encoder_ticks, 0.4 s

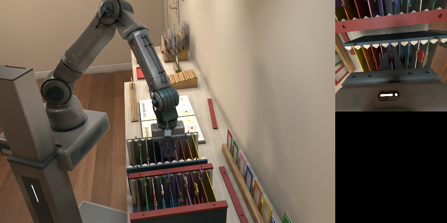R joints 66 40 -42 110 37 45 25, -3 -476 143, 0 0 -100, -45 89 0, 14. Torso joints 588. Base. Camera -811 -805 847, 79 32 -52, 34 -94 -5
2795,2500,1573,3297,2470,2558,2329,14,588,0,0,2048

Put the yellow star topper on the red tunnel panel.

2782,2479,1554,3292,2449,2581,2345,14,588,0,0,2048
